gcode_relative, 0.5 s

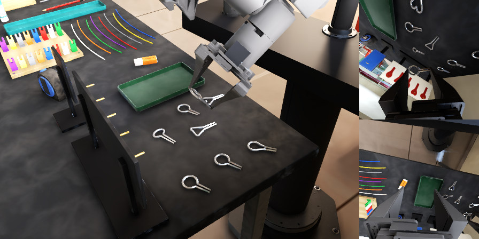R 331 -212 148, 5 -2 -100, -1 100 -2, 75. L 471 27 96, 68 -24 -69, -25 81 -52, 54. Camera 792 393 453, -44 -62 -65, -79 62 -5

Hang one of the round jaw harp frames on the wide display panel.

T2 G91 G1 X85.3 Y0.2 Z35.8 A-33.5 B-15.4 C23.9 S43.6
